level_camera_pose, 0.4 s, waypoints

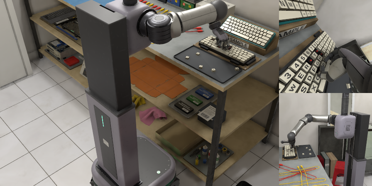R 401 947 1543, 0 100 0, 57 0 -82, 10, tips 15 23 91, 15 53 92, 5 38 53, -8 36 47. Base. Camera 976, -3 62 78, 100 4 0
R600737636500600500557500418010t500500500i500500500m500500500r500500500 B500500500

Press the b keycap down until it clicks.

R600736636500600500557500418009t500502500i499500501m500499505r500499504
